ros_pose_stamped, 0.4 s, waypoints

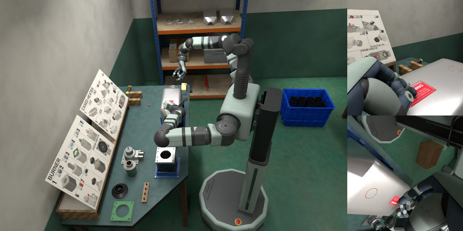R 522 -258 1068, 54 62 -57, -84 33 -42, 16, tips 13 18 105, 13 56 105, 5 36 62, -8 34 56. L 493 -81 987, 18 -77 -61, -97 -4 -23, 0, tips 18 -37 68, 15 -40 104, 5 -37 62, -8 -34 55. Base. Camera -80 1054 2060, 32 -66 -68, -92 -38 -7
right_pose: {position: {x: 0.5217, y: -0.2576, z: 1.0685}, orientation: {x: -0.572, y: 0.678, z: 0.072, w: 0.456}}
right_gripper: {position: 0.0155}
right_thumb: {thumb_x: 0.0128, thumb_y: 0.0179, thumb_z: 0.1047}
right_index: {index_x: 0.0126, index_y: 0.0555, index_z: 0.1053}
right_middle: {middle_x: 0.0055, middle_y: 0.0365, middle_z: 0.0621}
right_ring: {ring_x: -0.0084, ring_y: 0.0337, ring_z: 0.0556}
left_pose: {position: {x: 0.4932, y: -0.0813, z: 0.9870}, orientation: {x: 0.611, y: -0.656, z: 0.383, w: 0.222}}
left_gripper: {position: 0.0000}
left_thumb: {thumb_x: 0.0180, thumb_y: -0.0373, thumb_z: 0.0679}
left_index: {index_x: 0.0145, index_y: -0.0397, index_z: 0.1044}
left_middle: {middle_x: 0.0052, middle_y: -0.0366, middle_z: 0.0624}
left_ring: {ring_x: -0.0084, ring_y: -0.0338, ring_z: 0.0553}
base: {forward: 0.0000, left: 0.0000, turn_left: 0.000}

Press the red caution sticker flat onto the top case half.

right_pose: {position: {x: 0.5215, y: -0.2585, z: 1.0687}, orientation: {x: -0.572, y: 0.678, z: 0.072, w: 0.456}}
right_gripper: {position: 0.0110}
right_thumb: {thumb_x: 0.0129, thumb_y: 0.0226, thumb_z: 0.1047}
right_index: {index_x: 0.0131, index_y: 0.0558, index_z: 0.1054}
right_middle: {middle_x: 0.0054, middle_y: 0.0365, middle_z: 0.0622}
right_ring: {ring_x: -0.0084, ring_y: 0.0338, ring_z: 0.0555}
left_pose: {position: {x: 0.5007, y: -0.1048, z: 0.9847}, orientation: {x: 0.611, y: -0.656, z: 0.384, w: 0.223}}
left_thumb: {thumb_x: 0.0178, thumb_y: -0.0373, thumb_z: 0.0679}
left_index: {index_x: 0.0145, index_y: -0.0407, index_z: 0.1044}
left_middle: {middle_x: 0.0052, middle_y: -0.0366, middle_z: 0.0623}
left_ring: {ring_x: -0.0084, ring_y: -0.0338, ring_z: 0.0552}
